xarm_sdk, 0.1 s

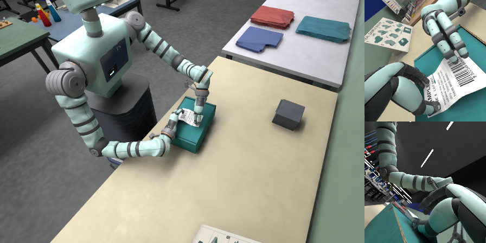R 440 -51 886, 11 86 -50, 6 50 87, 21, tips 13 20 104, 18 53 105, 3 53 105. L 522 -31 873, 0 -1 -100, -24 97 -1, 40, tips 13 -14 104, 18 -67 106, 3 -66 105. Base. Camera 690 -572 1579, -26 56 -79, 93 37 -4
right.set_servo_cartesian([439.6, -51.1, 886.0, 120.1, 0.2, 173.1])
right.set_gripper_position(220)
right.move_thumb(13.0, 19.9, 103.6)
right.move_index(18.3, 53.3, 105.1)
right.move_middle(3.2, 53.4, 105.3)
left.set_servo_cartesian([522.1, -31.5, 872.7, -179.6, 0.0, -165.9])
left.set_gripper_position(421)
left.move_thumb(12.9, -13.7, 104.3)
left.move_index(17.7, -66.7, 105.6)
left.move_middle(2.7, -65.6, 105.4)
base.move(0.0, 0.0, 0.0)

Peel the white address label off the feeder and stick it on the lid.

right.set_servo_cartesian([442.8, -47.9, 885.5, 120.1, 0.2, 173.1])
right.set_gripper_position(238)
right.move_thumb(12.8, 18.9, 103.7)
right.move_index(18.3, 53.5, 105.1)
right.move_middle(3.2, 53.6, 105.2)
left.set_servo_cartesian([511.8, -31.9, 877.9, -180.0, -0.1, -165.9])
left.set_gripper_position(428)
left.move_thumb(12.0, -13.7, 104.4)
left.move_index(17.8, -66.4, 105.5)
left.move_middle(3.2, -66.7, 106.0)
